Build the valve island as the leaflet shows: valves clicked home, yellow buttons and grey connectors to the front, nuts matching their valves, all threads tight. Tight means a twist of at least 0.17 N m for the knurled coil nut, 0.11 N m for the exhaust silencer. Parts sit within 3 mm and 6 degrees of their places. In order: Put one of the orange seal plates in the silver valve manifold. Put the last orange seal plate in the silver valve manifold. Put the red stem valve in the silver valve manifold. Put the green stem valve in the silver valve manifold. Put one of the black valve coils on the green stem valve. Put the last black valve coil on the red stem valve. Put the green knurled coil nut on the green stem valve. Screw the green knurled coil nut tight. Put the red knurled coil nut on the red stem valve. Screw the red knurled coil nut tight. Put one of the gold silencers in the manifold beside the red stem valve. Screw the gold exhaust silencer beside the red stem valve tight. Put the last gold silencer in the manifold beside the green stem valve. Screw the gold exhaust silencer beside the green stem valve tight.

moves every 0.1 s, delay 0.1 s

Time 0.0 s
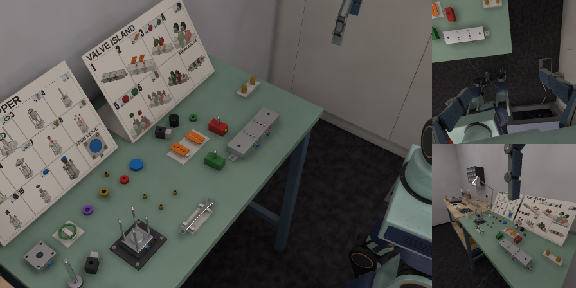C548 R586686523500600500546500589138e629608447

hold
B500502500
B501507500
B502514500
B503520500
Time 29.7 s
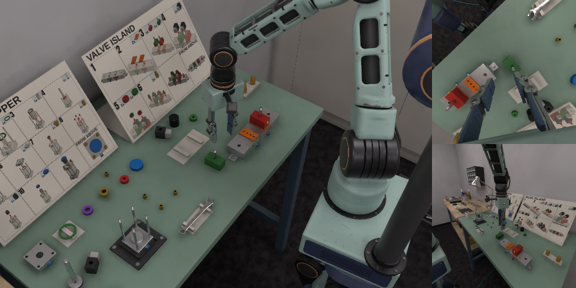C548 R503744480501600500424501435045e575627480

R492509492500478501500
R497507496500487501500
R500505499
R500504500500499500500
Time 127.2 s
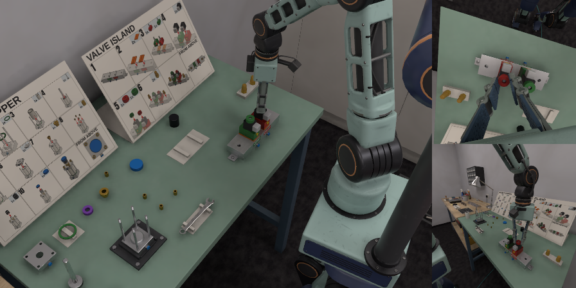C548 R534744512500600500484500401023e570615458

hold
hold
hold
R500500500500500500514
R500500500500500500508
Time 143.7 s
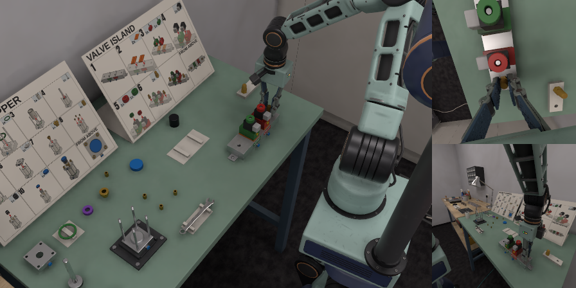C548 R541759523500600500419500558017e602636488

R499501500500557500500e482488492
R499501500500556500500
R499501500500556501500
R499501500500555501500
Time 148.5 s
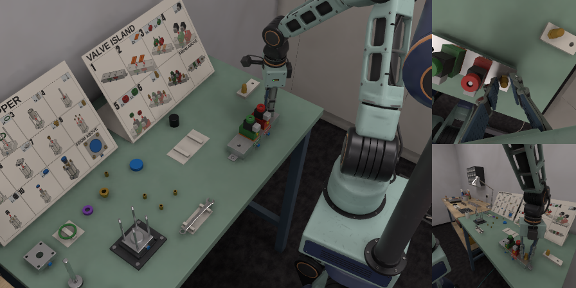C548 R541759523500600500484500599026e594630483

R500500500500445500500e519514510
R500500500500444500500
R500501500500444500500
R499502500500445500500e517518510
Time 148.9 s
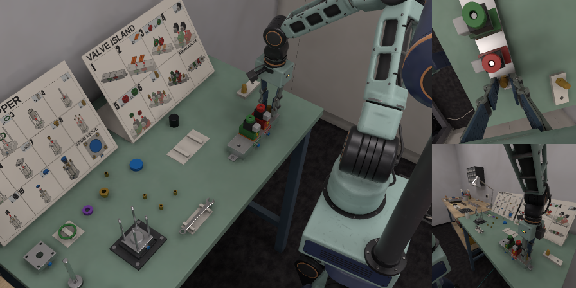C548 R542759523500600500410500544026e604637489

R500502500500453500500
R501501500500463500486
R500500499500479500500
R500501499500493500500
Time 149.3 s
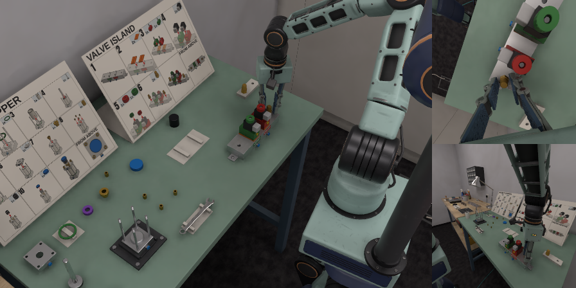C548 R542759523500600500401500485024e609642491

hold
R500501500500503500500
R500501500500516500493e496497499
R500501500500530500500
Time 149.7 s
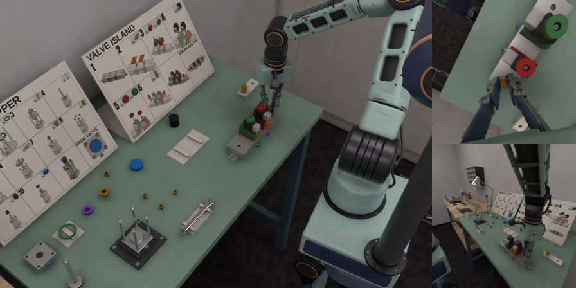C548 R542759523500600500402500480017e609642491

R500501500500543500500
R500501500500552500500e484486493
R500501500500556499500
R500501500500556499500
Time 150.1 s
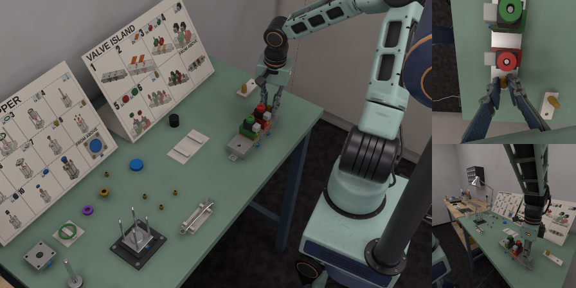C548 R542759523500600500408500540017e604638489

R500501500500556500500e482487491
R500501500500557500500
R500501500500556500500
R500501500500556500500
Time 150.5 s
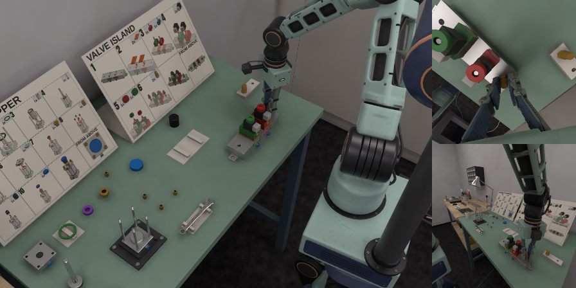C548 R541759523500600500470500595017e596632485

R500501500500555500500e482492493
R500501500500555500500
R500501500500556500500
R500501499500557500500
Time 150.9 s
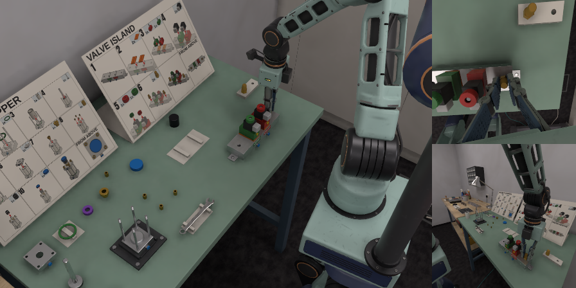C548 R541759523500600500551500586017e587627481

R500501499500556500500e484495493
R500501499500556500500
R500501499500556500500
R500501499500556500500
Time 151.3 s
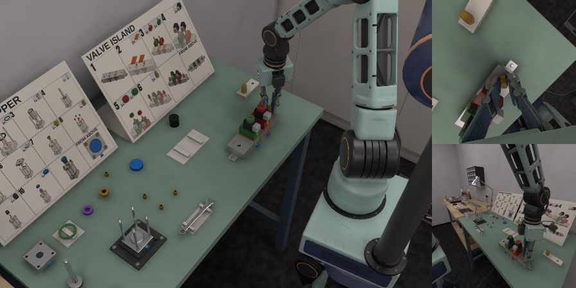C548 R542759523500600500599500517017e580624477

R500501499500556500500
R500501499500555500500e487498495
R500501499500556500500
R500501499500556501500
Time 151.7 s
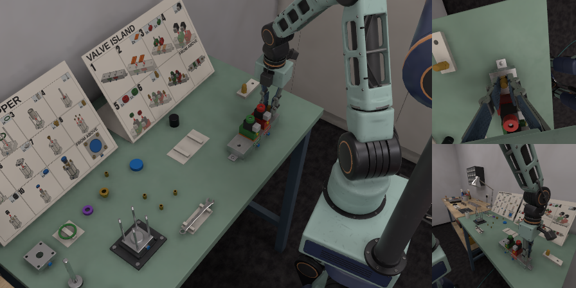C548 R542759523501600500578500437017e572623474

R500501499500556500500
R500501499500554500500
R500501499500547500500
R500501500500537500500
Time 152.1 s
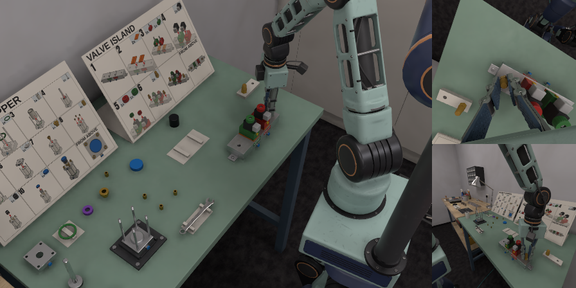C548 R542759523500600500505500400017e566622471

R500501500500521500500
hold
hold
R500501500500500500515
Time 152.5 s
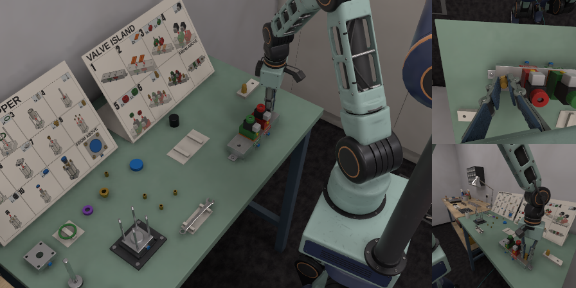C548 R542759523500600500469500405017e562622470

R500501500500500500509
hold
R500500500500499500500
R500499500500497500500e504500501
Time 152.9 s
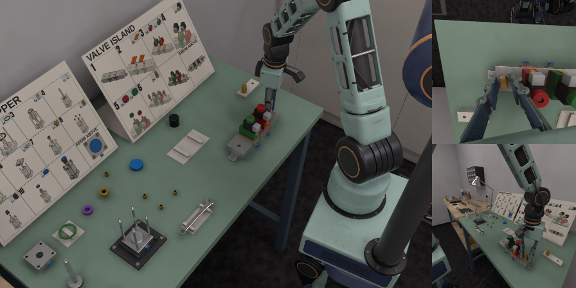C548 R542760523500600500469500405026e562623470

R500499500500484500500e508500502
R500498500500470500500
R500498500500457500500
R500499500500448500500
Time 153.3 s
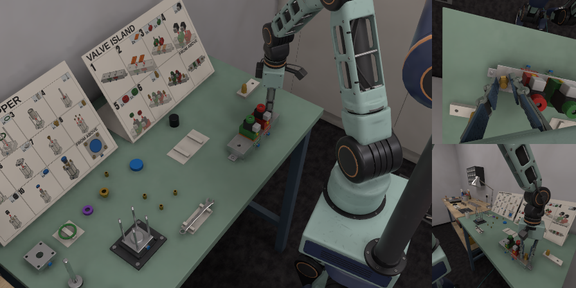C548 R542759523500600500492500400026e565622470

R500499500500445500500e516501507
R500500500500443500500
R500500500500443500500
R500500500500444499500
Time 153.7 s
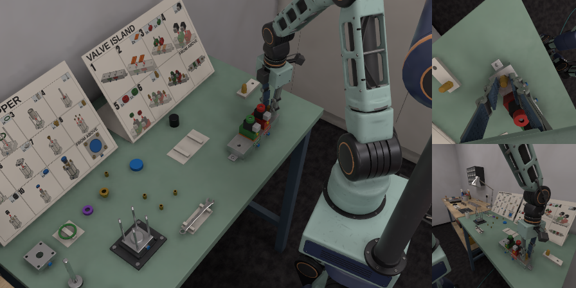C548 R542759523500600500567500426026e571623473

R500500500500445499500e517504509
R500500500499444500500
R500501501499444500500
R500500500500444500500
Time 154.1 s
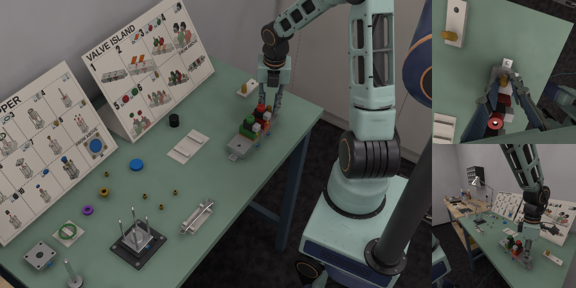C548 R542759523500600500600500502026e579624476

R500500500500445500500
R500500500500445500500e520507509
R500501501500444500500
R500501500499444500500
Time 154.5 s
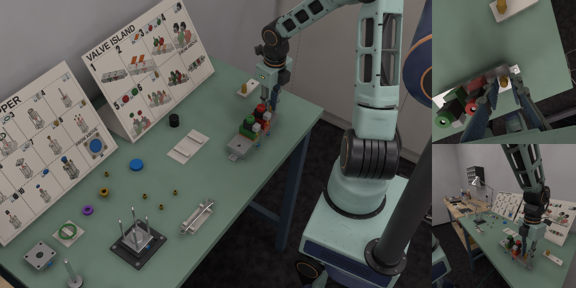C548 R541759523500600500556500583026e588627481

R500500500499443500500
R500500500500444500500
R500500500500444500500e521512509
R500500500500445500500
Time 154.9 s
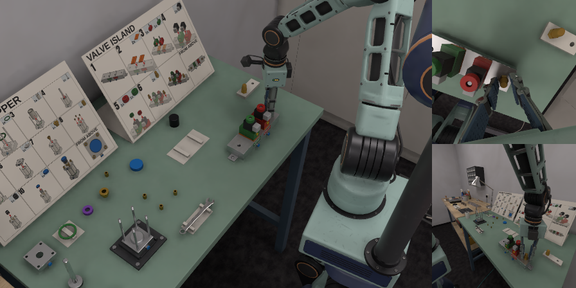C548 R542759523500600500484500599026e594630484

R500500500500444500500
R500501500500444500500e519515510
R500502500500445500500
R500502500500446500500
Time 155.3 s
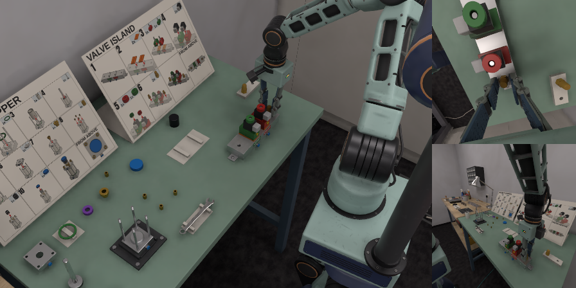C548 R542759523500600500410500544026e604638489

R500501500500452500500e515515508
R500501500500463500486
R500501500500479500500
R500501499500493500500
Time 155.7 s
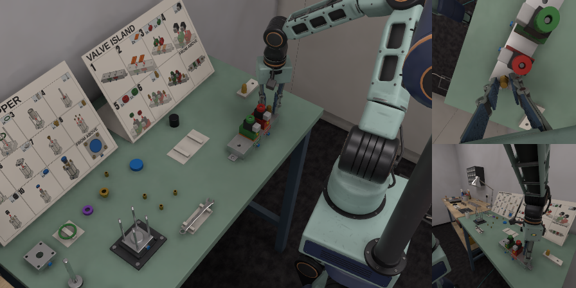C548 R542759523500600500401500485026e609642491

R500500500
hold
R500500500500500500492
R500500500500503500500
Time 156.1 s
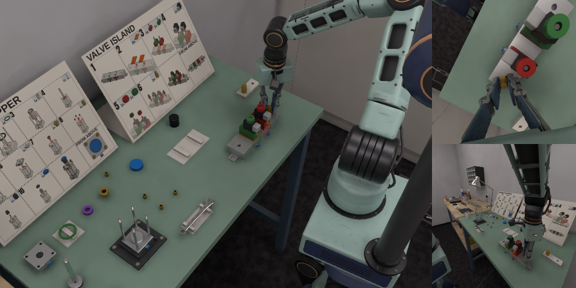C548 R542760523500600500402500479017e609643492

R500500500500516500500
R500500500500530500504
R500500500500543500500e489489494
R500500500500552500500
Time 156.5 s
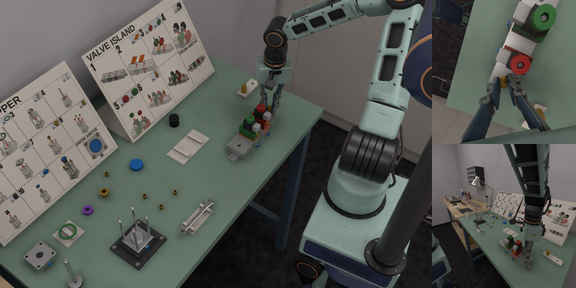C548 R542760523500600500401500510017e606639490

R500500500500556500500
R500500500500556500500
R500500500500555500500e482487492
R500500500500555500500
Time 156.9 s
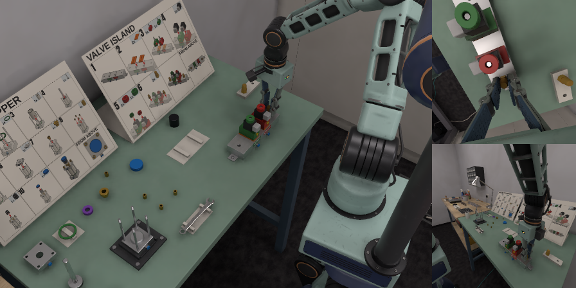C548 R542760523500600499434500575017e599634486

R500500500500555500500
R500500500500556499500e481490492
R500500500500557499500
R500500500500556500500
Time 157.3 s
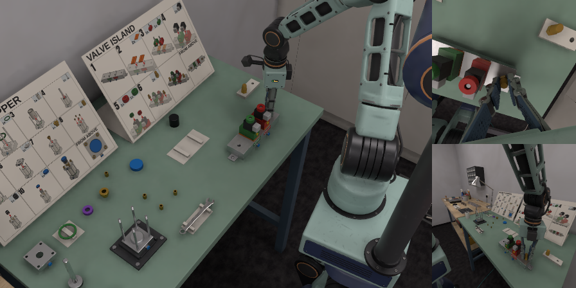C548 R542760523500600500512500599017e591629483

R500500500500555500500
R500500500500557500500e483493492
R500500500500557500500
R500500500500556500500
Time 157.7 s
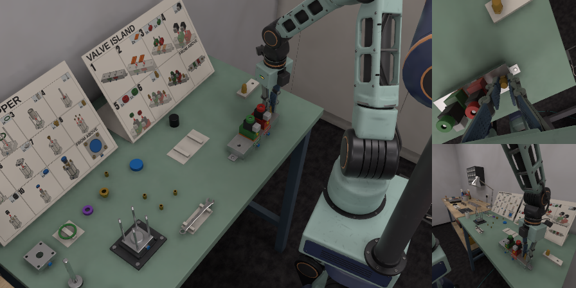C548 R542760523500600500583500556017e583626479

R500500500500555500500
R500500500500556500500e485496493
R500500500500556500500
R500500500500556500500
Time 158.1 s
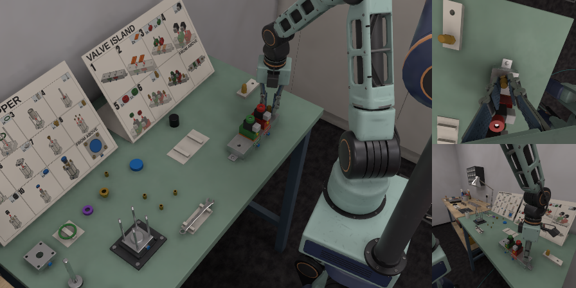C548 R542760523500600500597500475017e576624476

R500500500500556500500
R500500500500556500500e486498493
R500500500500556500500
R500500500500554500500
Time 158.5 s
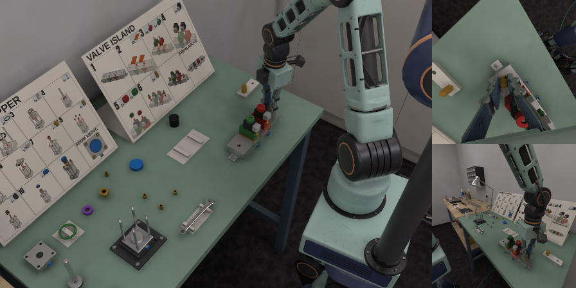C548 R541760523500600500544500410017e569623473

R500500500500547499500
R500500500500538499500e491500496
R500500500500522500500
hold
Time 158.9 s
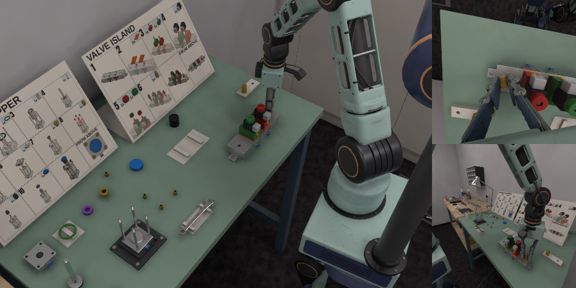C548 R541760523500600500475500403017e563623471

hold
R500499500500499500515
R500499500500500500509
R500500500
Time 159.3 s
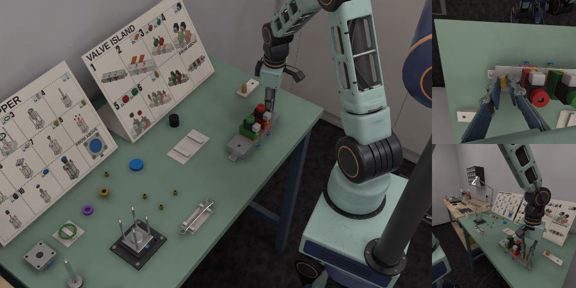C548 R541760523500600500469500405024e563623470

hold
R500500500500497500500
R500500500500484500500
R500499500500469500500
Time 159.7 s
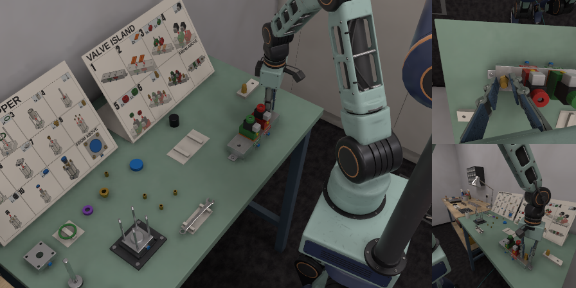C548 R541760523500600500474500404026e564623471

R501499500500457500500
R500498500500449500500
R500499500500445500500
R500500500500443500500e518501507
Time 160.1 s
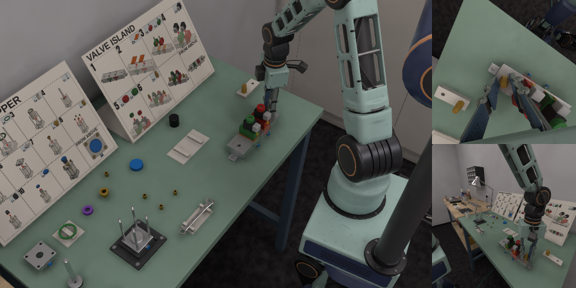C548 R542759523500600500530500405026e568623472

R500500500500444500500
R500500500500444500500
R500500499500444500500
R500501500500444500500e518504509
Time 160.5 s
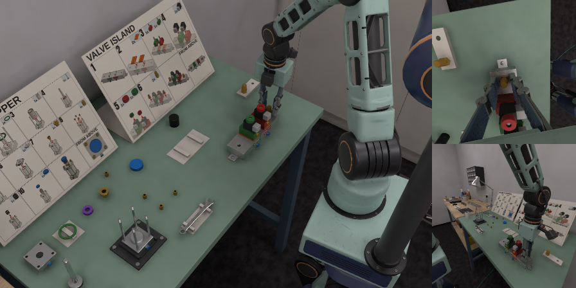C548 R541759523500600500592500460026e574623474

R500500500499445500500
R500500501500444500500
R500500500500444500500
R500500499500444499500e519507509
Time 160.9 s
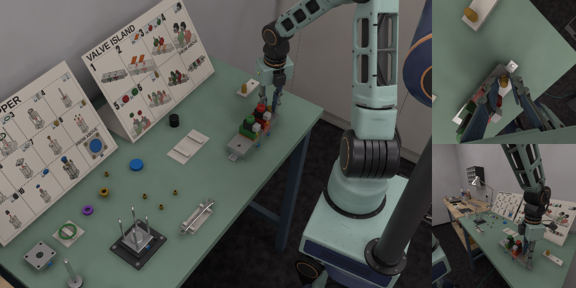C548 R541759523500600500590500543026e582625478

R500500501500444500500
R500501500500444500500
R500500500500445500500
R500500500500445500500
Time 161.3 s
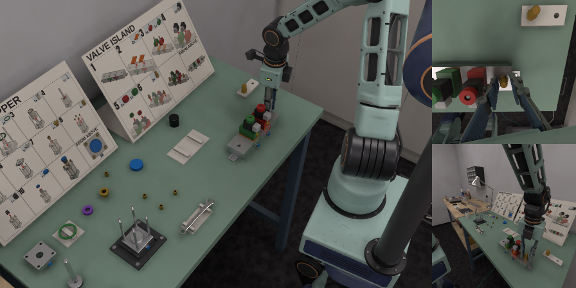C548 R541759523500600500516500599026e592629482

R500500501500444500500e521513510
R500501500500444500500
R500501500500444500500
R500500500500444499500e519515510
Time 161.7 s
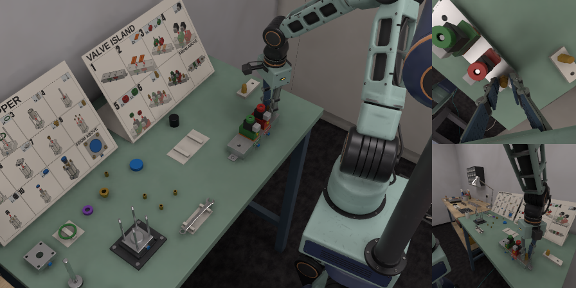C548 R541759523500600500436500577026e600634487

R500501500500444500500
R500502500500445500500
R500502499500452500500
R500501499500463500486
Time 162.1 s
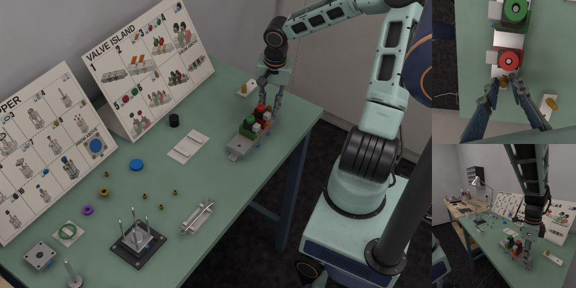C548 R542759523500600500401500514026e606640490

R500501500500479500500e508509504
R500501500500493500500
hold
R500500500500503500500
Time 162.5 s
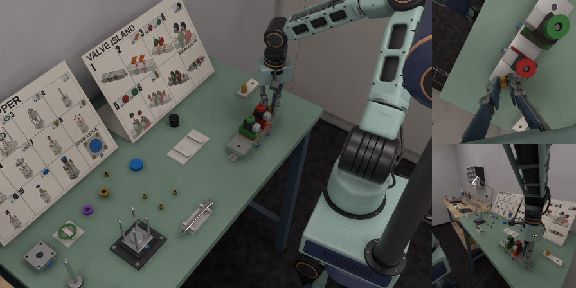C548 R542760523500600500402500479017e610643492

R500500500500516500493
R500501500500531500500
R500501501500543500500
R500501501500552500500e484486493
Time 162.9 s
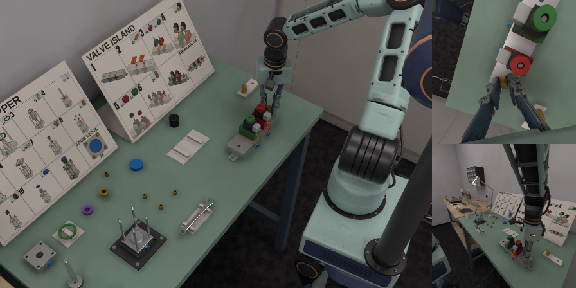C548 R542760523500600500400500502017e607641490

R500501501500555500500
R500500500500556500500
R500500500500557500500e481486492
R500500500500556500500
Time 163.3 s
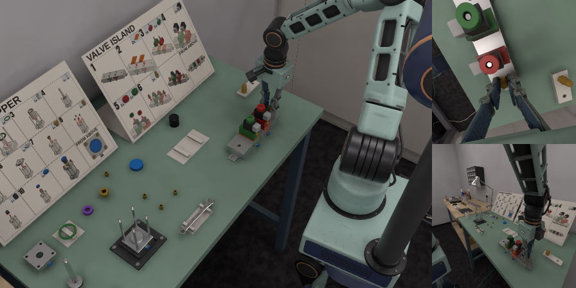C548 R541760523500600500441500581017e598633486

R500500500500556500500
R500500500500556499500
R500500500500556499500e482492492
R501500500500556500500
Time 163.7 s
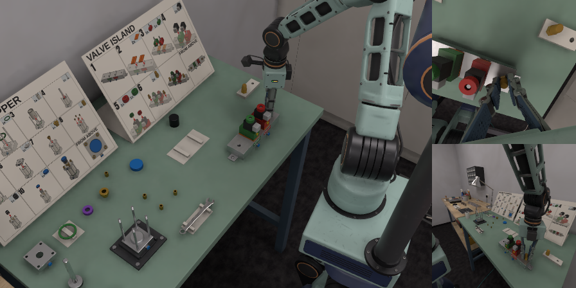C548 R541760523500600500523500597017e589628482

R501500500500556500500
R500500500500556500500
R500500499500556500500
R500500499500557500500
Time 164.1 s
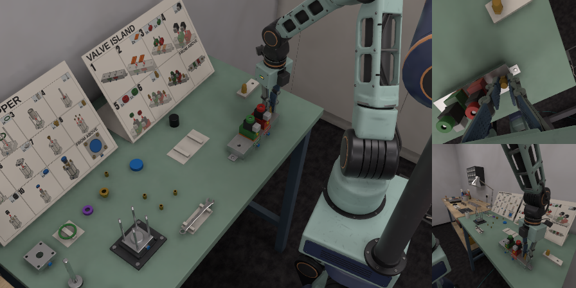C548 R541760523500600500588500548017e581625478

R500500499500556500500e485496494
R500500499500556500500
R500500499500556500500
R500500499500555500500
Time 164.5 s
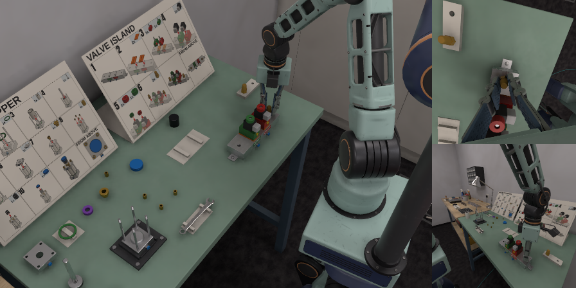C548 R542760523500600500593500464017e574623475

R500500499500555500500
R500500499500555500500e487499494
R500500500500557500500
R500500500500555500500
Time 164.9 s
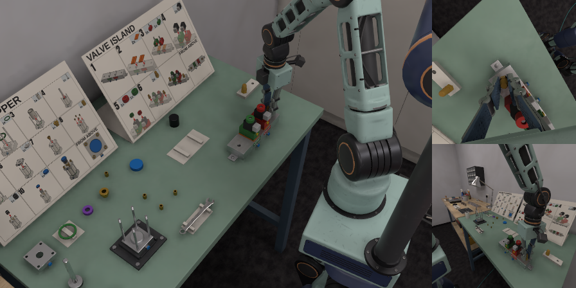C548 R542760523500600500535500406017e567623472

R500500500500547500500
R500500500500538500500
R500500500500521500500
hold
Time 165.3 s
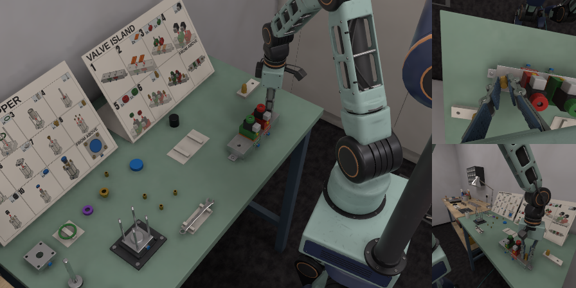C548 R542760523500600499475500403017e563623470

R500500500500501500500
hold
hold
R500500500500500500514
R500500500500500500509
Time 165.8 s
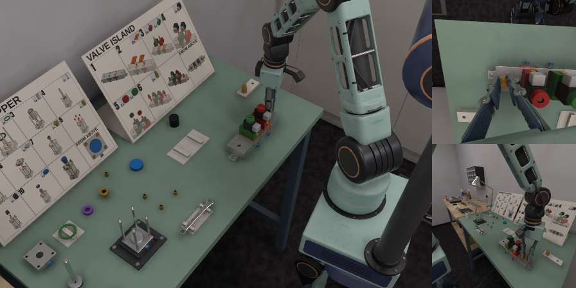C548 R542760523500600500469500405017e562623470

hold
hold
R500500500500497500500
R500500500500486500500
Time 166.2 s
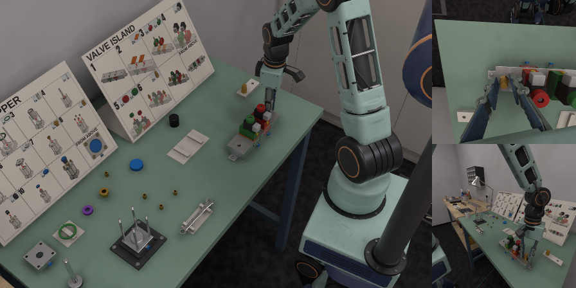C548 R542760523500600500469500405026e562623470

R500499500500472500500e511499503
R500498500500459500500
R500498500500450500500
R500499500500447500500
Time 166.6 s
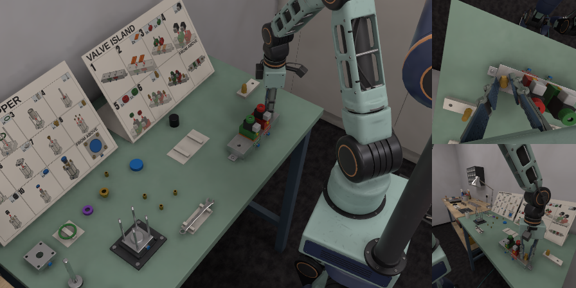C548 R542759523500600500518500402026e567623472

R500500500500447500500
R500500500500447500500e517502508
R500500500500446500500
R501500500499447500500
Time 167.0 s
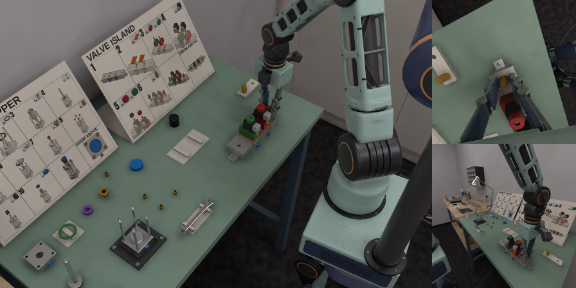C548 R541759523500600500578500437026e572623474

R500501499499447500500
R499501500500446500500
R500500500500446500500e518505508
R500500500500447500500
